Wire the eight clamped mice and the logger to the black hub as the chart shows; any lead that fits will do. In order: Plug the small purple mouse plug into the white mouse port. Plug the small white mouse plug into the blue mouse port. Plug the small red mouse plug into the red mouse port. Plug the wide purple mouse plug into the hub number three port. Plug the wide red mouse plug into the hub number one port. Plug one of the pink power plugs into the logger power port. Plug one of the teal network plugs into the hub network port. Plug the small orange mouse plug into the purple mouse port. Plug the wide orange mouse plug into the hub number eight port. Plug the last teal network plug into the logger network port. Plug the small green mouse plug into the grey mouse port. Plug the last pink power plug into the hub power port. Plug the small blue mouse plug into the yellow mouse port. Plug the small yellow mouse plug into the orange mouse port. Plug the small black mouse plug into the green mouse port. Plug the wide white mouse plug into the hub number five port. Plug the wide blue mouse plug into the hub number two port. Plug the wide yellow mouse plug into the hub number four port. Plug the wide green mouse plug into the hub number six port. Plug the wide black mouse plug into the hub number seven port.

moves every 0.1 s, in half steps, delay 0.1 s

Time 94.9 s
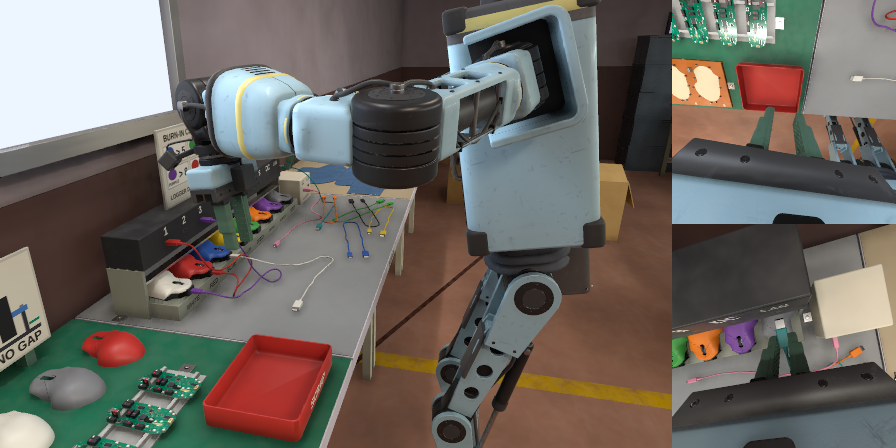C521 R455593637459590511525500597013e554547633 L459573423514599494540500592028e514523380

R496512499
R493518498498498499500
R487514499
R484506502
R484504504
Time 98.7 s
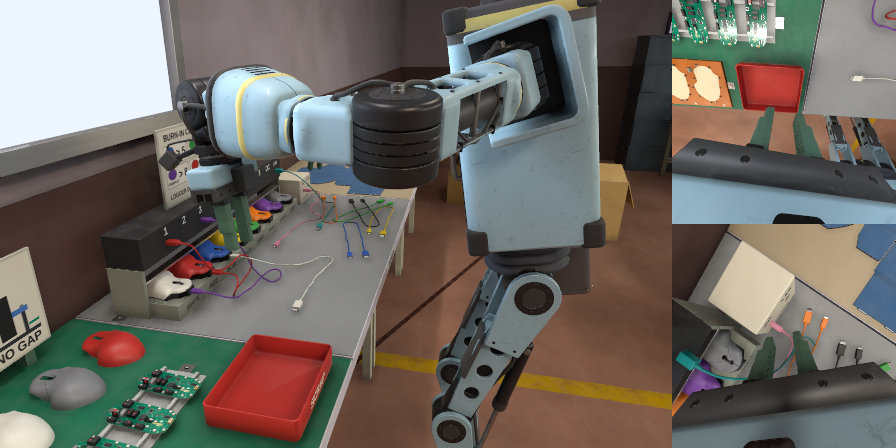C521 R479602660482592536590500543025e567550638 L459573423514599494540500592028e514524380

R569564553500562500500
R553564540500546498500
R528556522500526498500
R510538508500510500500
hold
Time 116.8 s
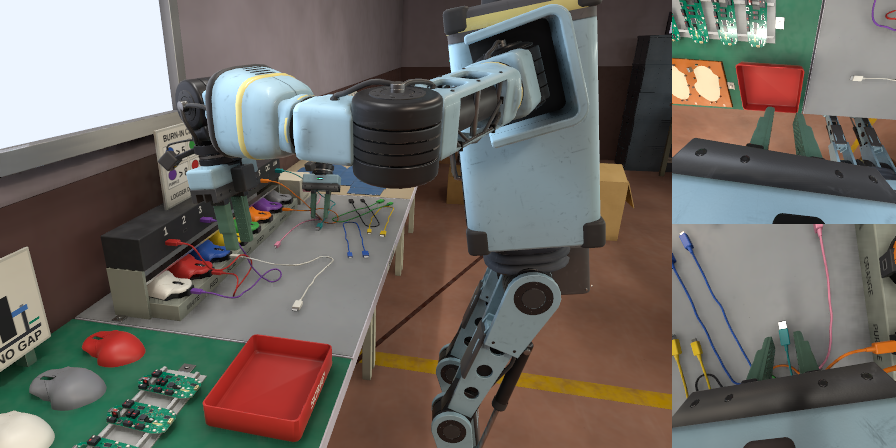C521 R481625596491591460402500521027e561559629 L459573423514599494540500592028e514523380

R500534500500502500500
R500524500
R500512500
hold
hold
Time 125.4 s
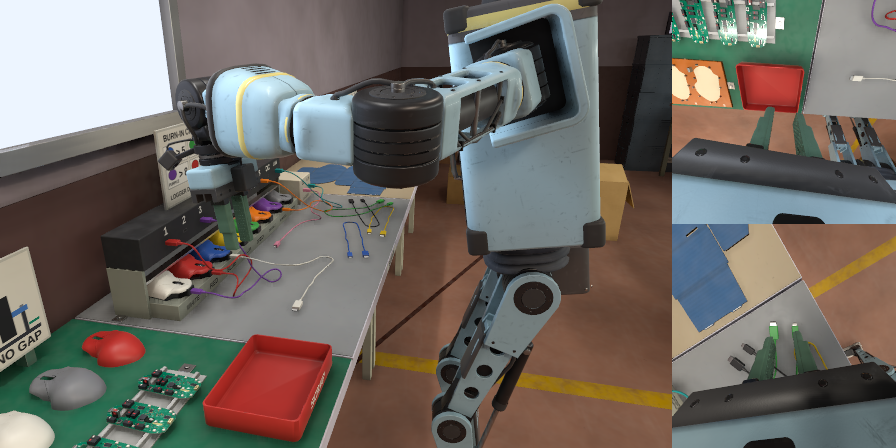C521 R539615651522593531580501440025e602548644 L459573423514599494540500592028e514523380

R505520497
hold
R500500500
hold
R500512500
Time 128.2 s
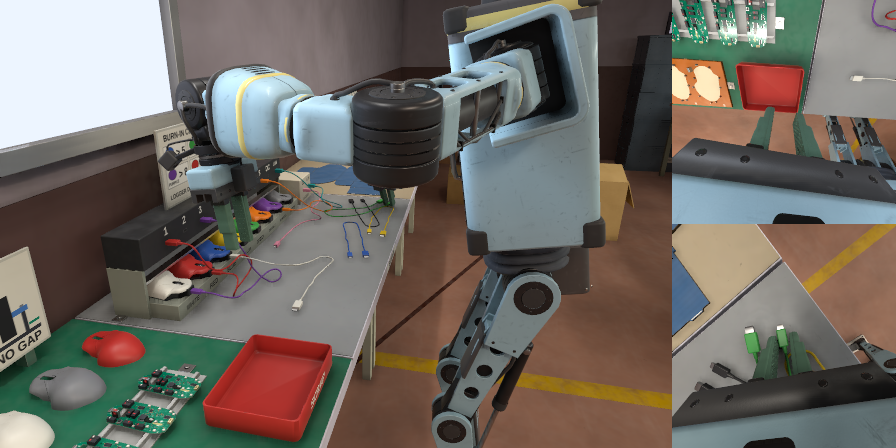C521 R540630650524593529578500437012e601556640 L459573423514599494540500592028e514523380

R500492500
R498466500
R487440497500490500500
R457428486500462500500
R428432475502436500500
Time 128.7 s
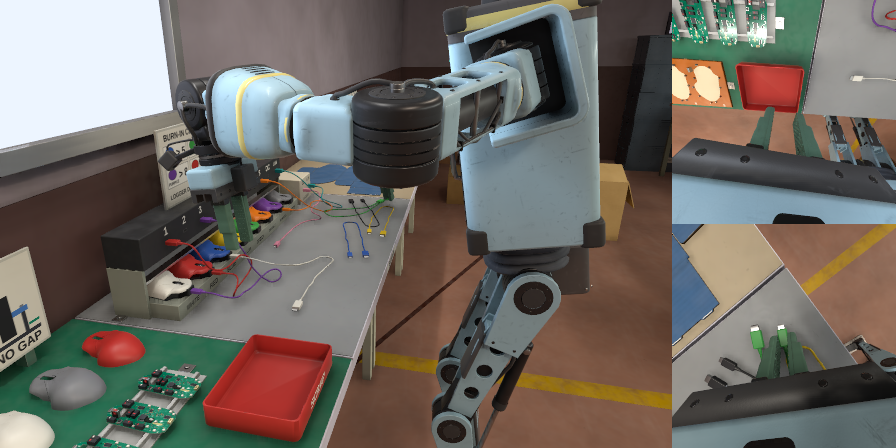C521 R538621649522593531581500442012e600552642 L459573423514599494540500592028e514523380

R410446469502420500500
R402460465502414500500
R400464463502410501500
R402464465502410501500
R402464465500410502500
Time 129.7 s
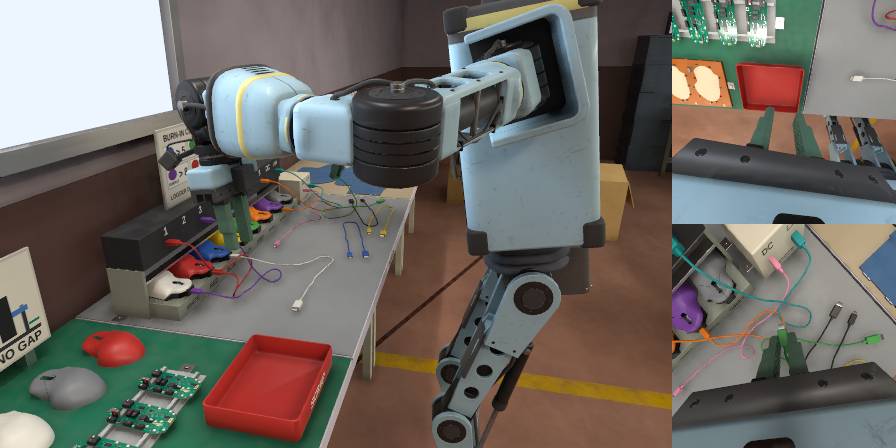C521 R488599631466591524556499583012e578551641 L459573423514599494540500592028e514523380

R418544486499446502500
R437578497500472502500
R460580504500488502500
R477560506
R493532504
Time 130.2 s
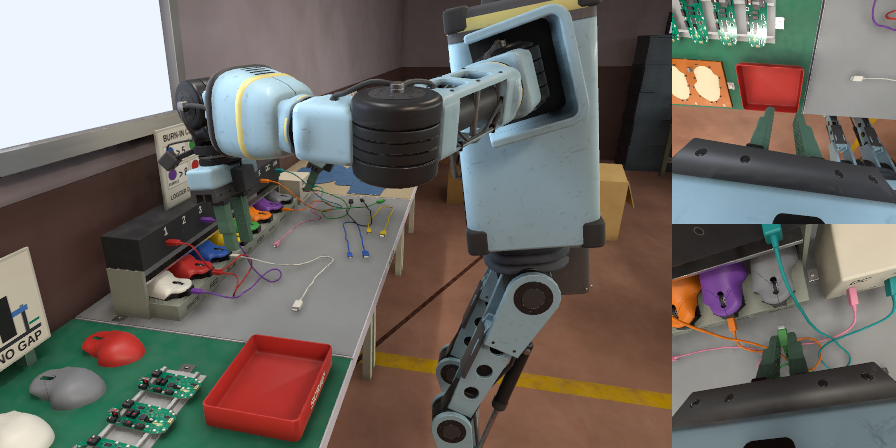C521 R470612629459591510524500597012e568557634 L459573423514599494540500592028e514523380

hold
hold
hold
hold
hold
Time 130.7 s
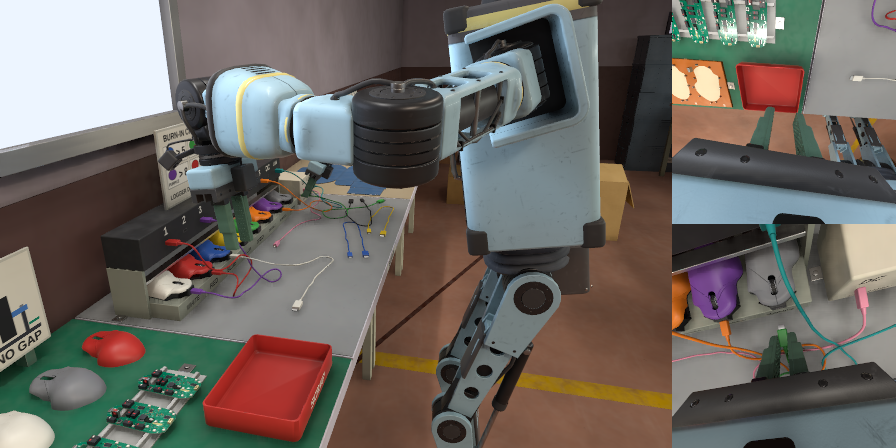C521 R469614629459591510524500597012e568558633 L459573423514599494540500592028e514523380

R492510502
R483518504
R478522503501502498500
R479520505
R482514502
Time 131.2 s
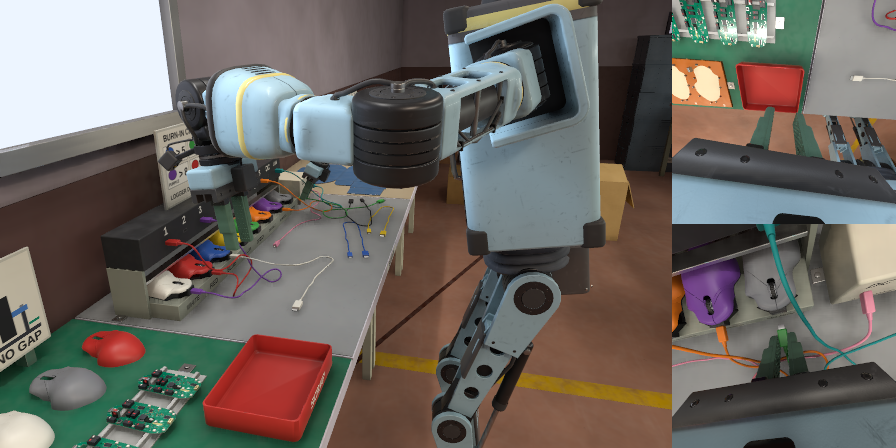C521 R466618630460591511525500597012e564560630 L459573423514599494540500592028e514523380

R483506504
R484504504
R487506505
R483504504
R475502506
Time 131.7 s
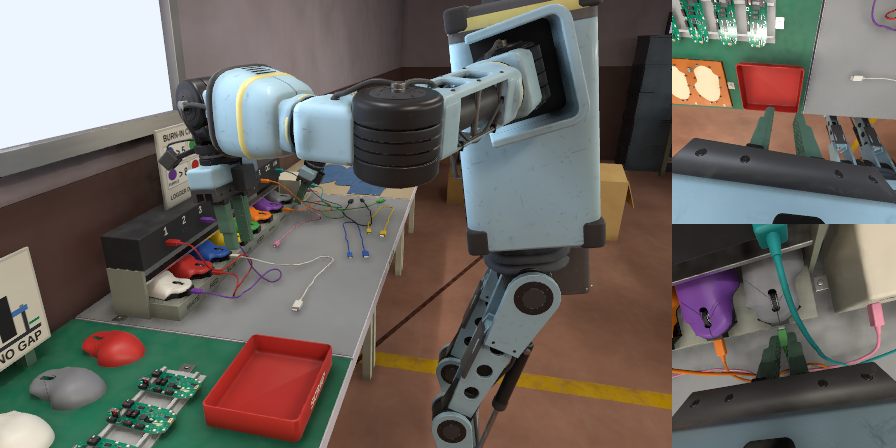C521 R462620631460591511525500597012e560560628 L460573422514599494540500592028e514523380

R481502505
R488502503
R496502501
hold
hold
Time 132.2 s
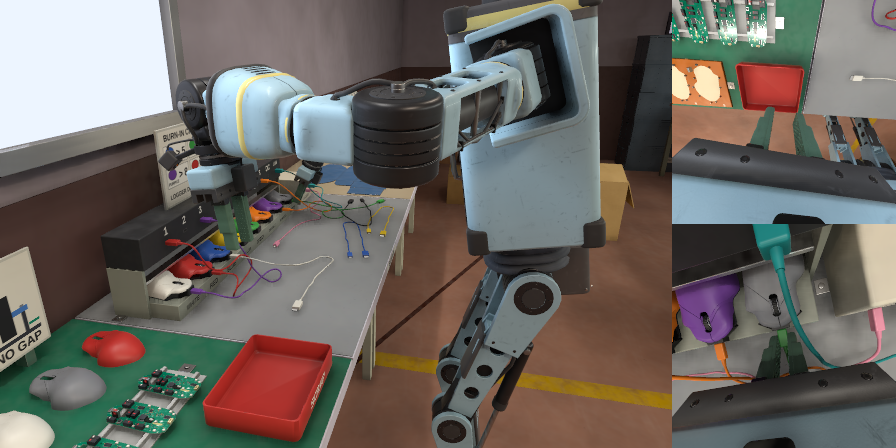C521 R461620631460591511525499597011e559560628 L459573423514599494540500592028e514523380

hold
R498502500500500500500
hold
hold
hold
R500500500
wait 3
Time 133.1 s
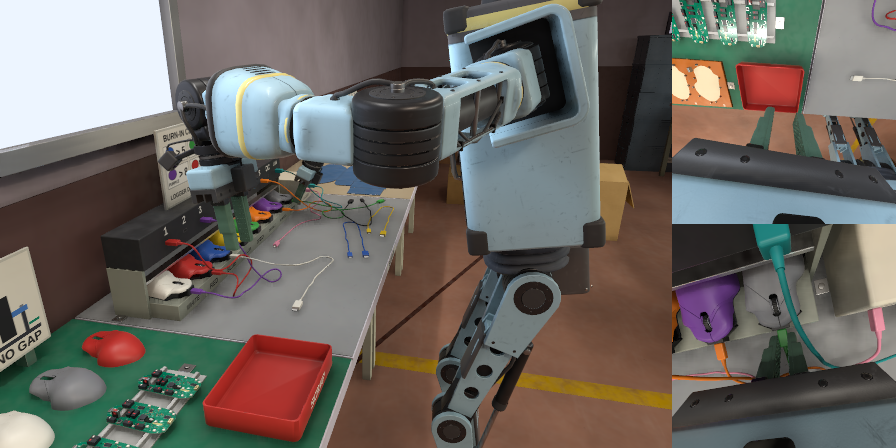C521 R461620631460591511525499597011e559560628 L459573423514599494540500592028e514523380

R500500500500500500512
hold
hold
hold
hold
R500482500
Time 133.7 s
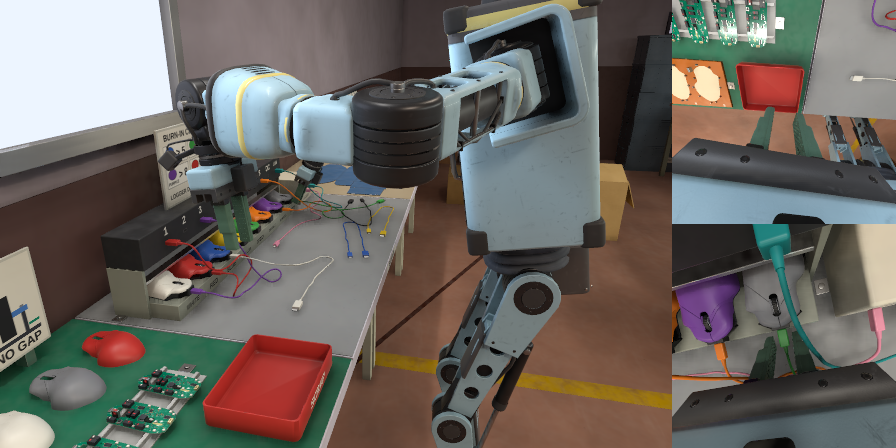C521 R461620631460591511525499597023e559560628 L459573423514599494540500592028e514523380

R502454500500500502500
R504418501
R512394497
R509390477500486500500
R503404448502464500500
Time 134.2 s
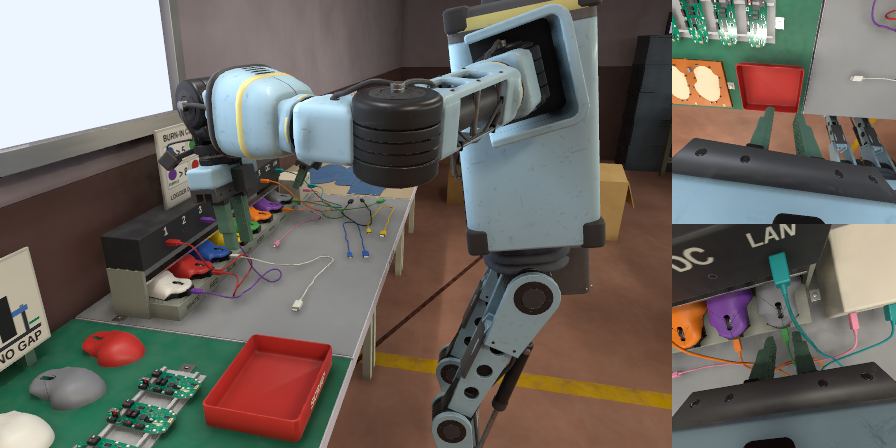C521 R463601631459591511524499597023e562553634 L459573423514599494540500592028e514523380

R495438415504442499500
R487472390506426500500
R483498376507418502500
R481502375505414505500
R484514378505416505500
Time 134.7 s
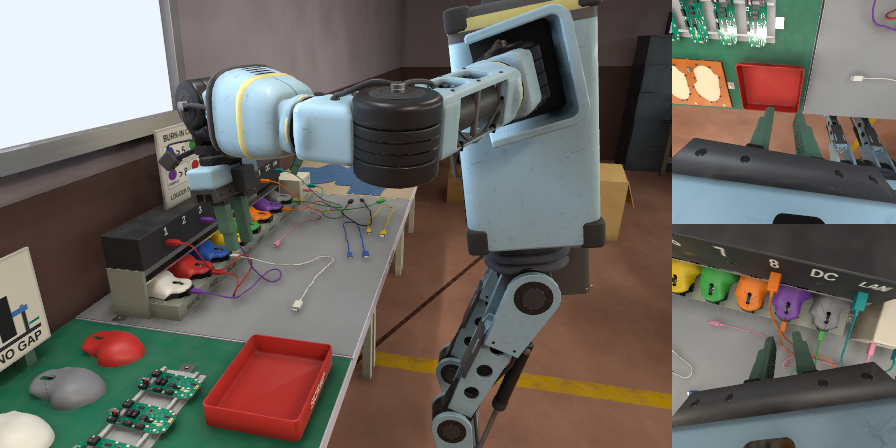C521 R460590604458590490464494593023e555552631 L459573423514599494540500592028e514523380

R483530383503418505500e455508462
R484550387503422505500
R486564396503428505500
R488574402501432506500
R487578406500436506500
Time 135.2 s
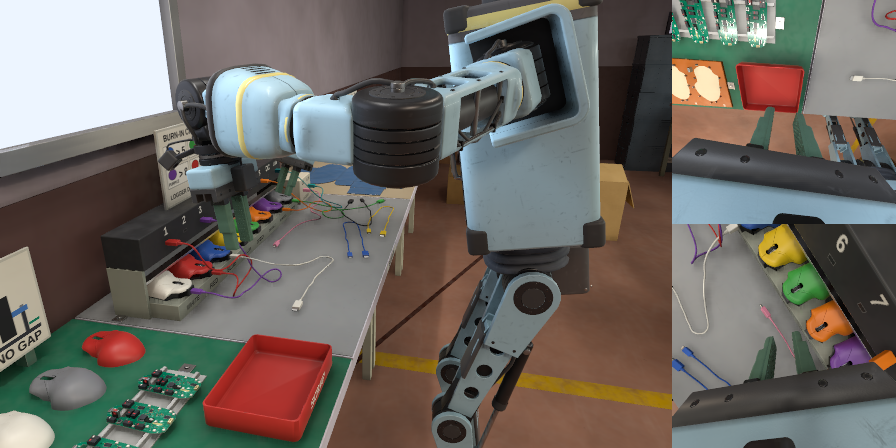C521 R456602575471589466412489546023e543557617 L459573423514599494540500592028e514523380

R490574428500450506500
R496566458501470504500
R500544484500486502500
R499518496
hold
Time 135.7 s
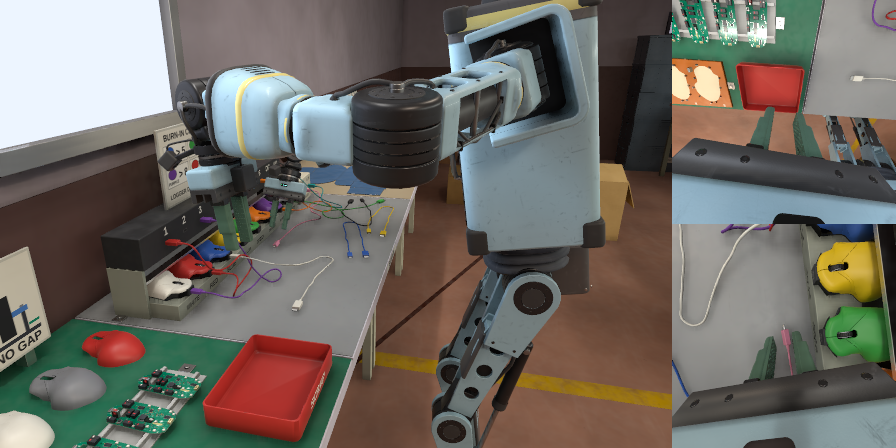C521 R454618561480588458402486515023e538561606 L459573423514599494540500592028e514523380

hold
R500504500
R498520500502502501500
R498538500502504501500
R496544501502504500500
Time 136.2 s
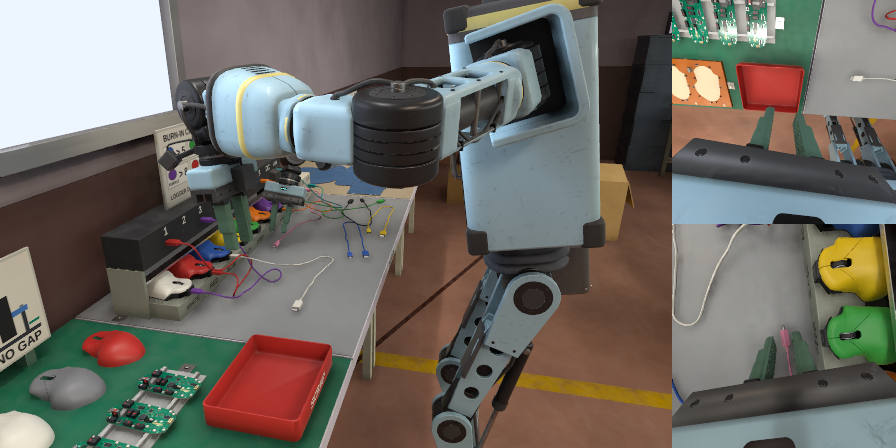C521 R453622561479589459403485517023e538562605 L459573423514599494540500592028e514523380

R496540499502504500500
R496530499
R498524500
R498512500
hold
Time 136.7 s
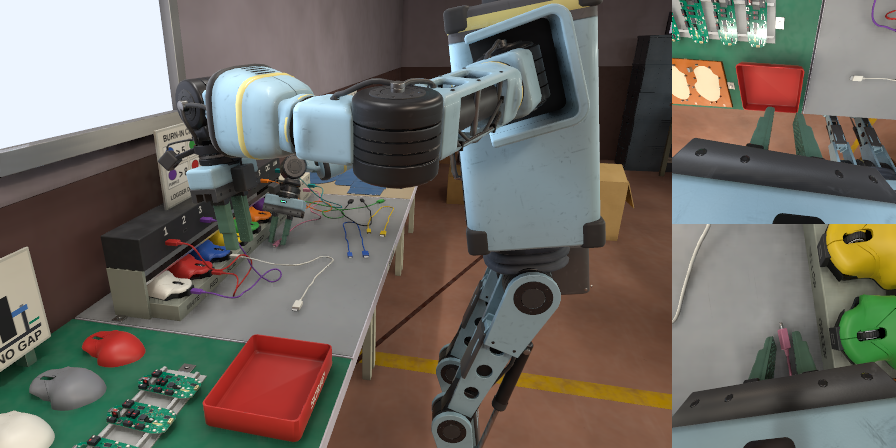C521 R452629561479589460403485518023e537564601 L459573423514599494540500592028e514523380

hold
hold
R500506500500500502476
hold
hold
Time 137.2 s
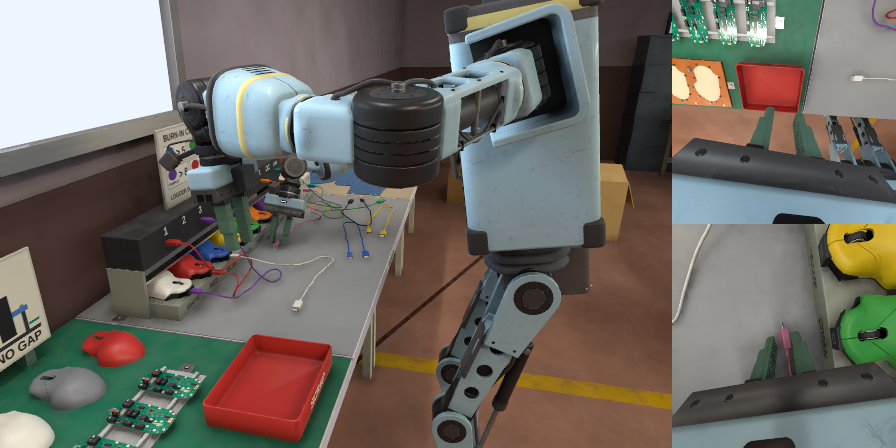C521 R453629561479589460403485518014e537564601 L459573423514599494540500592028e514523380

hold
R496500501
R496476501
R497446505500502500500
R501414518500514498500
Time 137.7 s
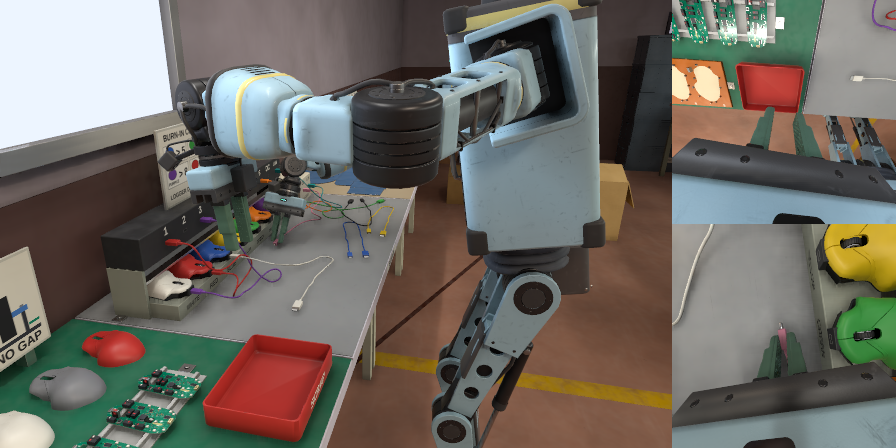C521 R452624562478589460403484519010e538563604 L459573423514599494540500592028e514523380

R503402538500530498500e518468562
R507404562499550496500
R510418580496564493500
R510424588494572493500
R511428592494574493500
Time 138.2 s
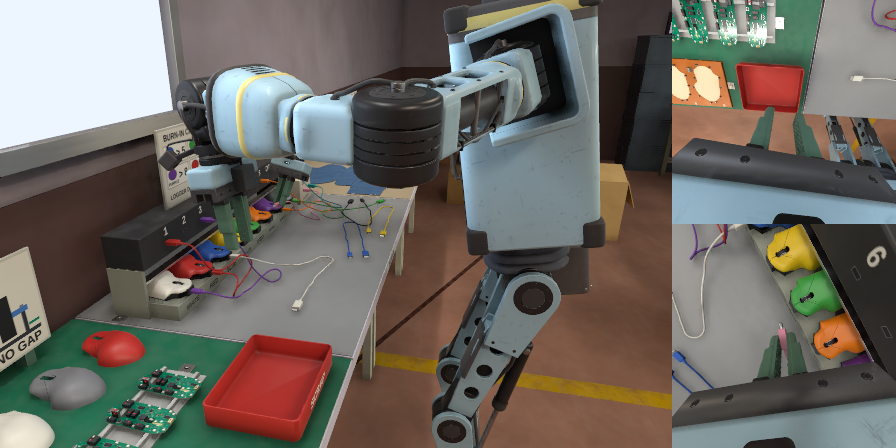C521 R455600578465589472422489561009e546555620 L459573423514599494540500592028e514523380

R512438598494578493500
R511452602494582493500
R512468604493586496500
R510482607493586498500
R504494606493584498500e515492517
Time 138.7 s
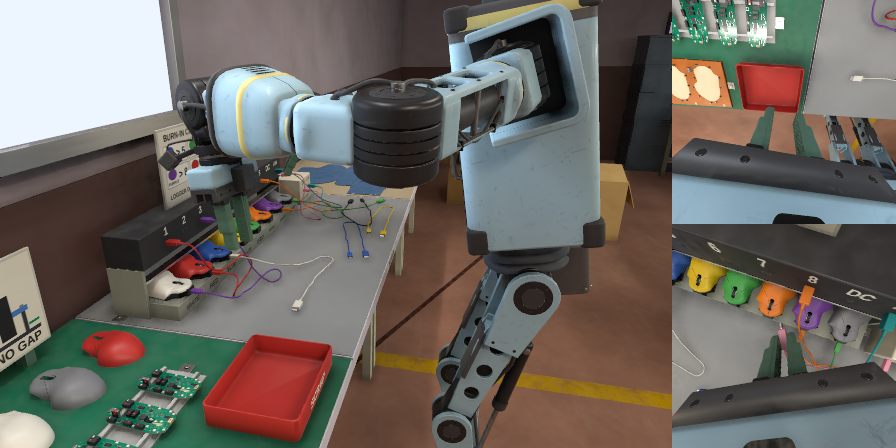C521 R458588606457590497486496599009e554552630 L459573423514599494540500592028e514523380

R494500600493578498500
R476510568496550499500
R463518532498522500500
R471516509
hold
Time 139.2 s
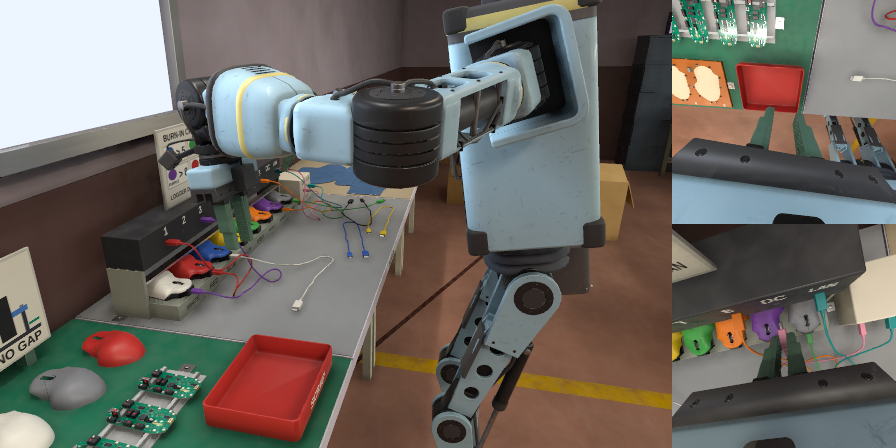C521 R453591621459591510525500597009e550551628 L459573422514599494540500592028e514523380

hold
R500500500
hold
R498504499
R487516499
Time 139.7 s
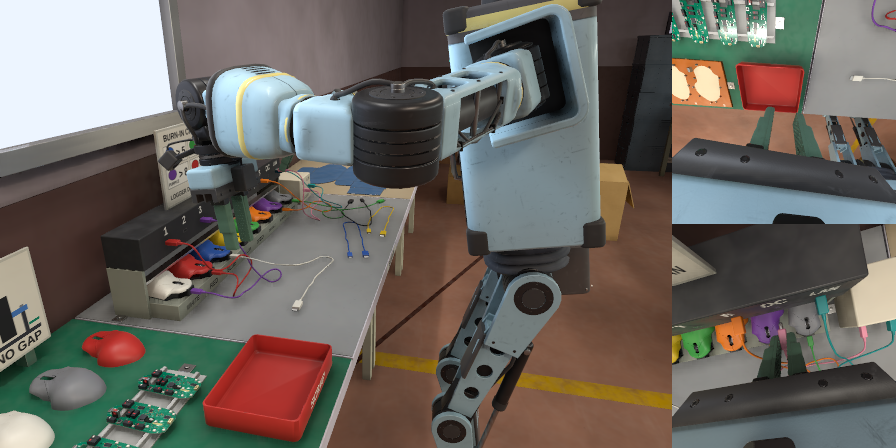C521 R452591621459591511525500597009e550551627 L459573423514599494540500592028e514523380

R476528502
R474522502500500502500
R479510505
R484504504
R486506503
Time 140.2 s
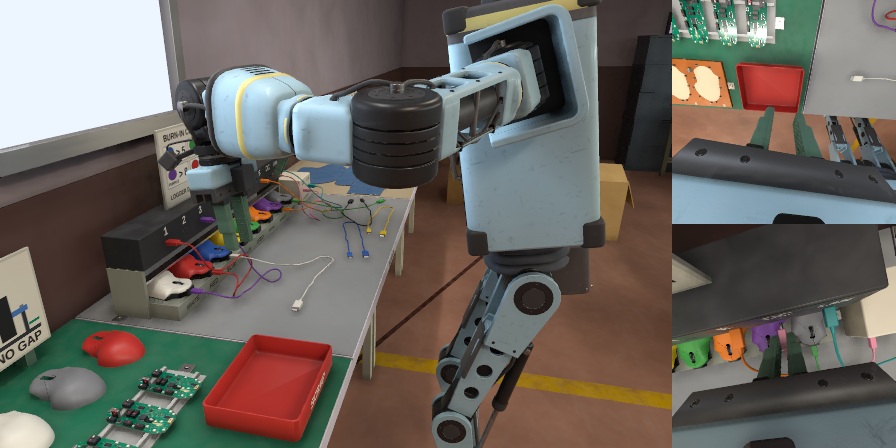C521 R447595622458590511525500597009e546552624 L459573423514599494540500592028e514523380

R481504505
R472498505
R475500506
R481500505
R494500501
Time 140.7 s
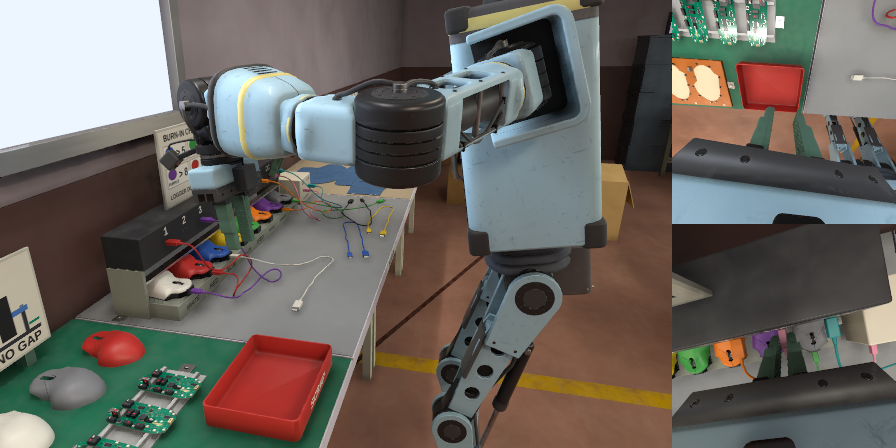C521 R444595623460591510525500597009e542551621 L460573422514599494540500592028e514523380

R500500500
hold
R500500498
hold
hold
R500500498500498500516
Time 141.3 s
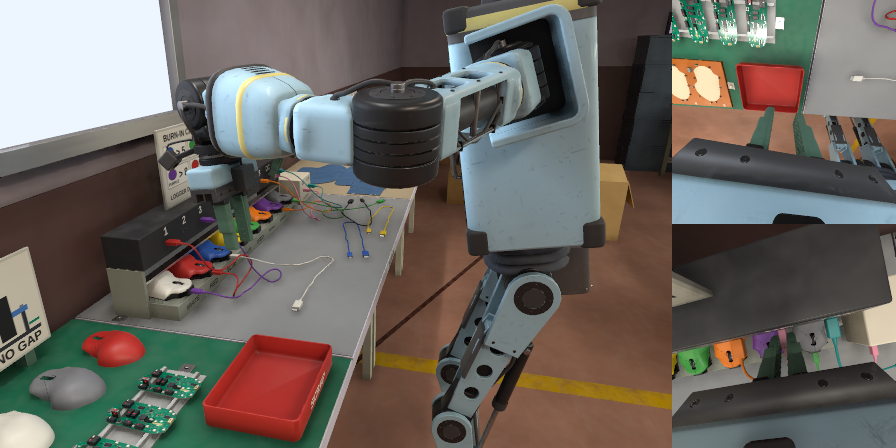C521 R444595623458590511525500597009e543551622 L459573423514599494540500592028e514523380

hold
R500500500500500500500
hold
R508486498
R519464493500498500500
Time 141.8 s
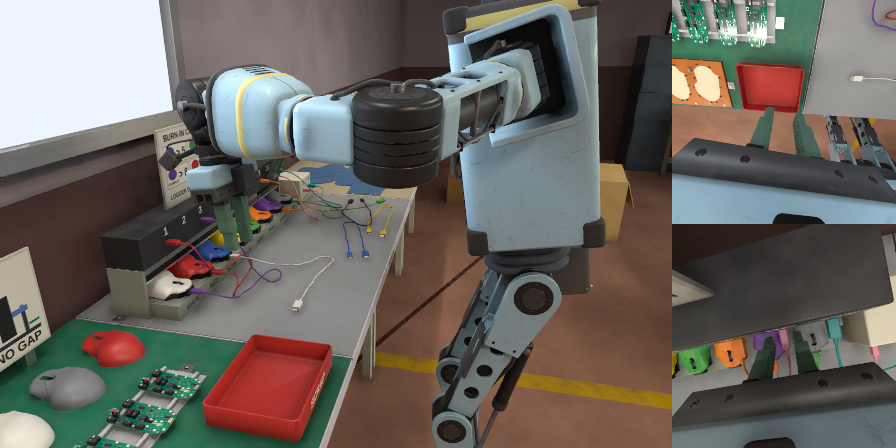C521 R444595623458590511524500597025e543551622 L459573423514599494540500592028e514523380

R535458475500484500500
R554474445500464500500
R567496421500448500500
R570510408498438500500e550508529
R567520407498436499500e543508522
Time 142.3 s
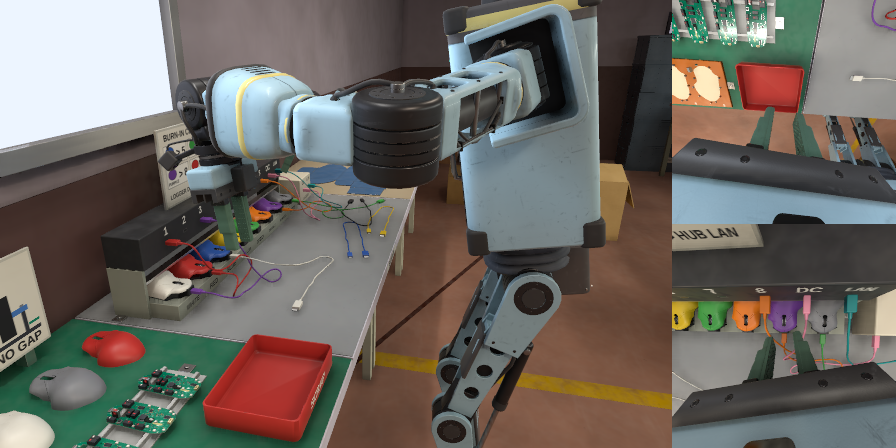C521 R458590607457590496490499599025e555552630 L459573423514599494540500592028e514523380

R565528407500436498500e534510514
R567536407500436498500
R563532408498438500500
R566534409498438500500
R566534409500438500500
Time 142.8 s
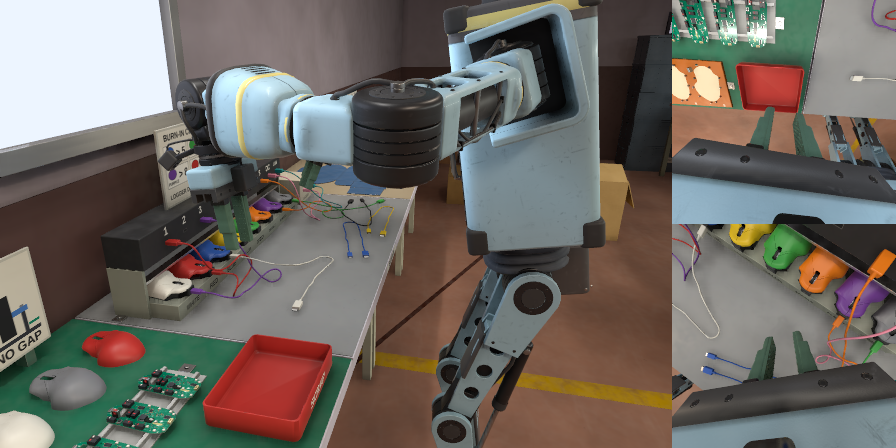C521 R476598582467590473437500577025e562556632 L459573423514599494540500592028e514523380

R564534410500438500500
R565536407500438498500
R564534410500438498500
R564532410498438500500
R564534412498440500500
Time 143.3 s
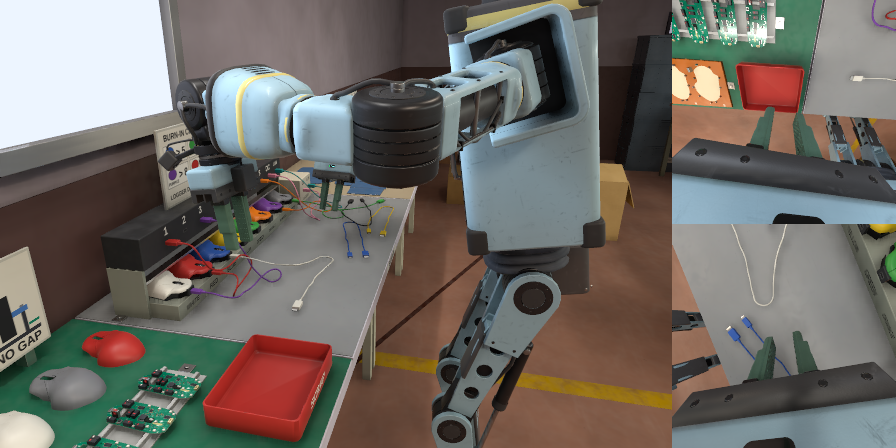C521 R493607558487590459405500530025e561561627 L459573423514599494540500592028e514523380

R564538412500442500500
R550542430500452500500
R529546460500472500500
R511538485500488500500
R503518495
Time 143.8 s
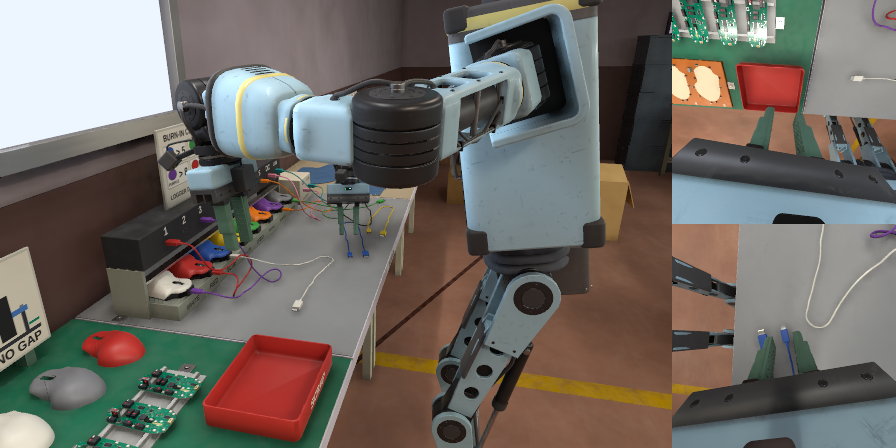C521 R503618543502590457400500495025e558567620 L459573423514599494540500592028e514523380

R500504500
hold
hold
R500520502502500500500
R500540502
R502548501501498498500
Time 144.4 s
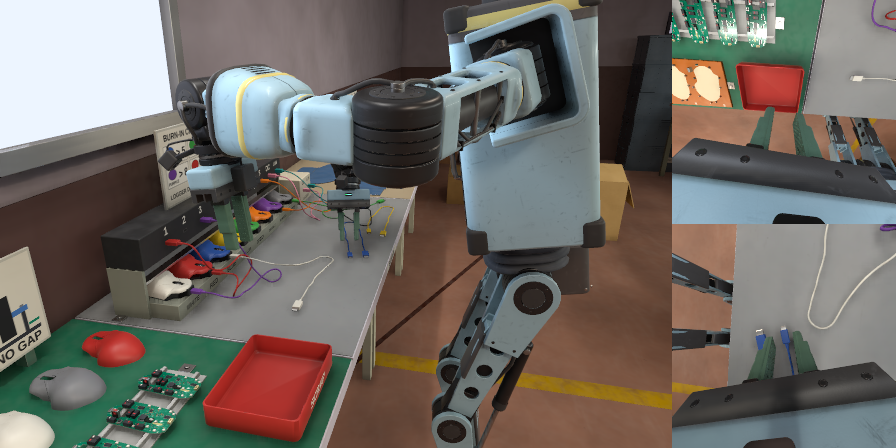C521 R504622543502591458400500495025e558567620 L459573423514599494540500592028e514523380

R500544500502498500500
R500536500
R500524500
R500512502
hold
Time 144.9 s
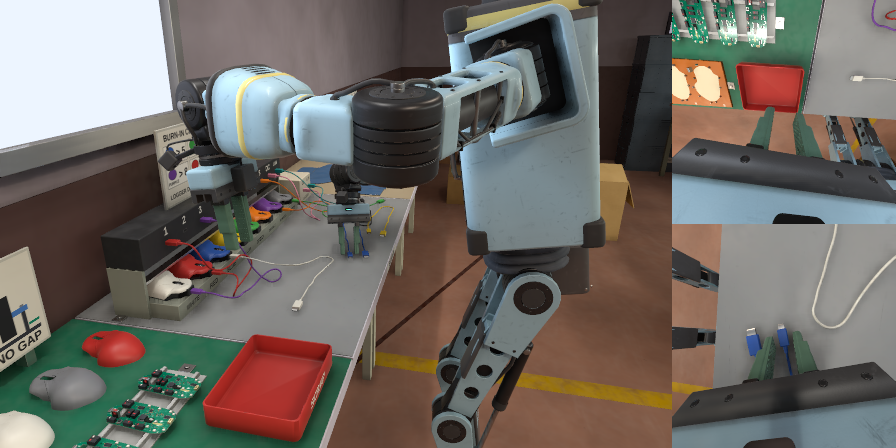C521 R504630543502591458400500494025e559570617 L459573423514599494540500592028e514523380

hold
hold
R500506500502500500474
hold
hold
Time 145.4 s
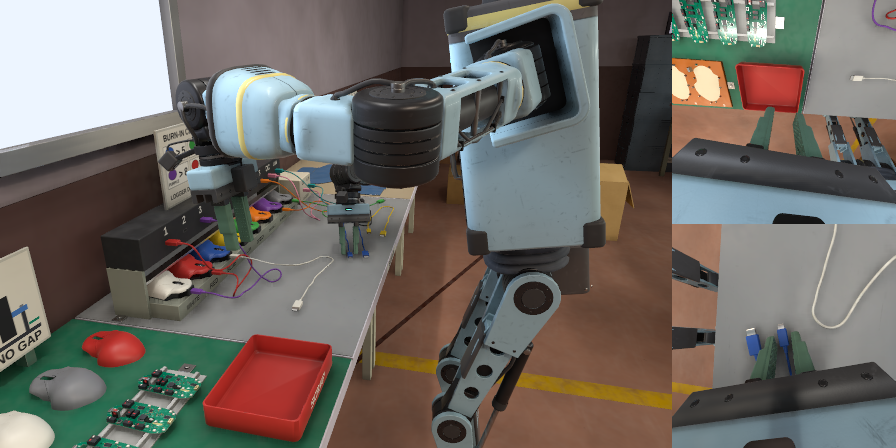C521 R503630543503591459400500494012e558570617 L459573423514599494540500592028e514523380

hold
R502502501
R500478502500502498500
R494450500500508498500
R468434496500532500500
R445442495500560500500
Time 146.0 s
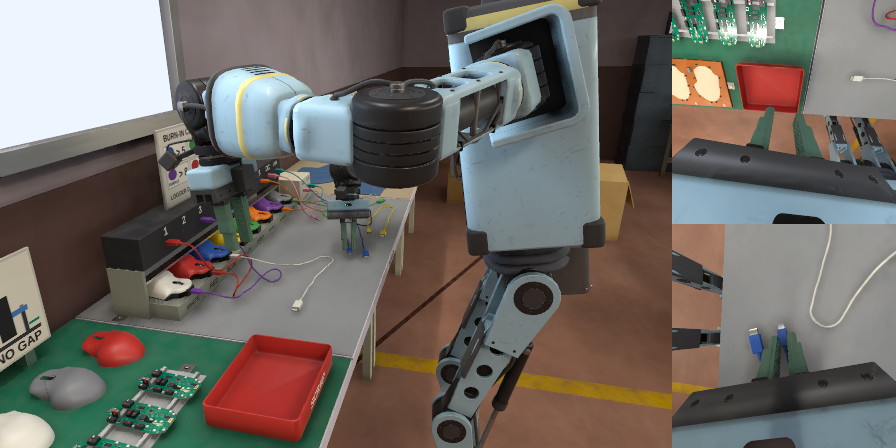C521 R502623543501591459400501499011e557569618 L459573423514599494540500592028e514523380

R428458493500578500500
R423474490500586500500
R421482491500588500500
R421484491500588500500
R421482491500588502500
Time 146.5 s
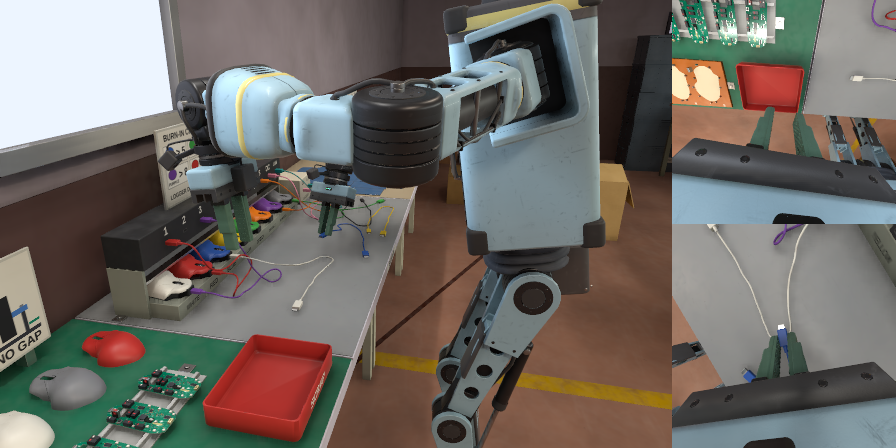C521 R483614542473591469426501567011e553573609 L459573423514599494540500592028e514523380

R421484491500588502500
R422484493500588502500e453506421
R420486493500588500500
R414494495502582500500
R413508497502574500500
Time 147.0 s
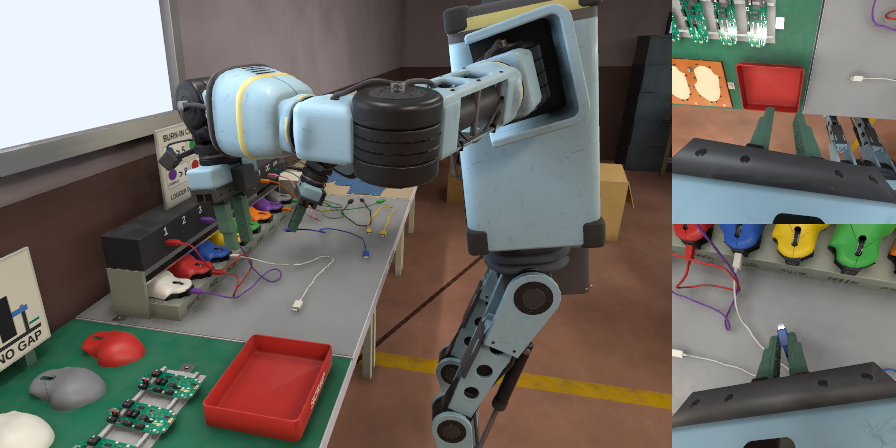C521 R461610540459591498497501600011e540574587 L459573423514599494540500592028e514523380

R429522504502546501500
R450532506
R473522509
hold
R500502500
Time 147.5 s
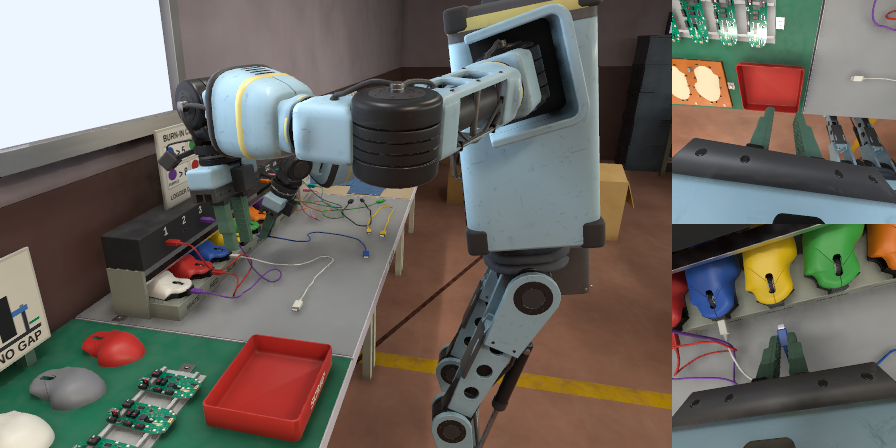C521 R447615541459591510525500597011e534570577 L459573423514599494540500592028e514523380

hold
hold
hold
R492508500
R484516500
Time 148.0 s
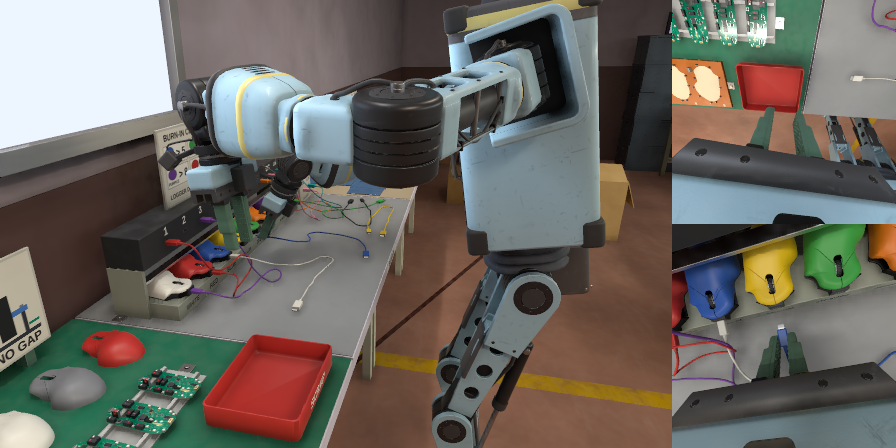C521 R447615541459591510524500597011e534570576 L459573423514599494540500592028e514523380

R477520500
R478518501
R480512503
R484504504
R486504503
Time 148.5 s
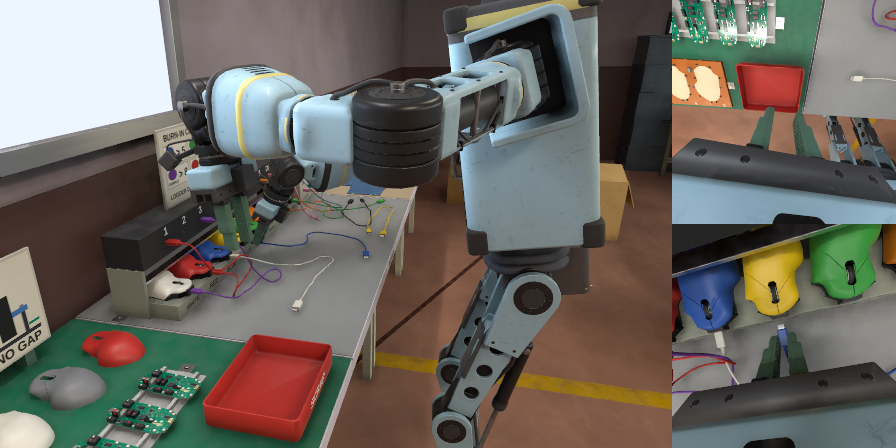C521 R442620541459591510524500597011e532568573 L459573423514599494540500592028e514523380

R486506503
R481504505
R475502506
R481502505500500502500
R490502501
